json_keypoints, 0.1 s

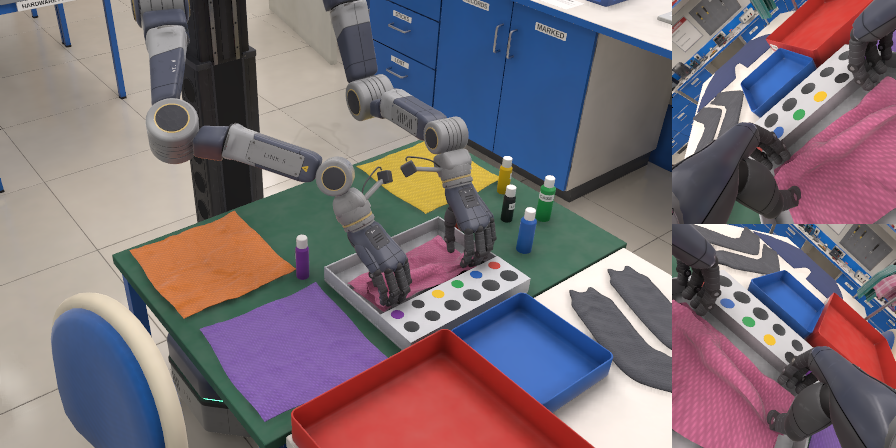R 639 -66 38, 0 5 -100, 99 15 0, 37, tips 15 21 125, 21 72 126, 4 75 125, -13 73 122, -27 75 110. L 639 117 36, 0 -5 -100, -99 14 0, 37, tips 15 -21 124, 21 -72 126, 5 -75 126, -12 -73 122, -27 -75 109. Base. Camera 1476 -794 958, -66 48 -57, 58 81 0
{"right": {"points": [639.1, -72.4, 157.5, 610.4, -70.1, 37.5, 666.8, -61.8, 37.7], "thumb": [15.3, 21.3, 124.6], "index": [20.7, 71.9, 125.6], "middle": [4.3, 74.6, 125.3], "ring": [-12.6, 73.1, 121.7], "little": [-27.4, 75.0, 109.5]}, "left": {"points": [639.0, 123.1, 155.8, 610.2, 120.7, 35.9, 666.9, 112.8, 36.1], "thumb": [15.3, -21.3, 124.2], "index": [21.2, -72.2, 125.5], "middle": [4.7, -74.8, 126.1], "ring": [-12.4, -72.9, 121.7], "little": [-27.4, -74.9, 109.4]}, "base": [0.0, 0.0, 0.000]}

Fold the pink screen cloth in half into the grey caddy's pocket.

{"right": {"points": [638.4, -72.5, 172.6, 605.3, -70.9, 52.6, 670.4, -61.2, 52.9], "thumb": [15.3, 14.3, 124.7], "index": [20.7, 79.9, 125.6], "middle": [4.3, 80.7, 125.3], "ring": [-12.6, 80.1, 121.7], "little": [-27.4, 82.0, 109.5]}, "left": {"points": [638.2, 124.0, 171.9, 604.7, 122.2, 52.0, 670.7, 113.0, 52.2], "thumb": [15.3, -13.3, 124.2], "index": [21.2, -80.2, 125.5], "middle": [3.7, -80.8, 125.1], "ring": [-12.4, -80.9, 121.7], "little": [-27.4, -82.9, 109.4]}, "base": [-0.2, 0.0, 0.000]}
